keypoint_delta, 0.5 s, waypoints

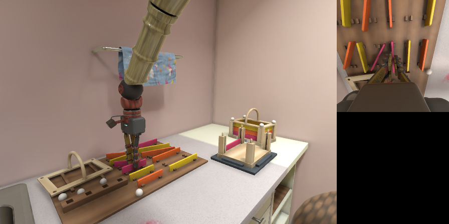R -133 307 622, -1 100 0, 68 1 -73, 5. Base. Camera 351, 0 18 98, 100 1 0

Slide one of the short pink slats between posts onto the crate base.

R554427508502500493501500507 B500500500
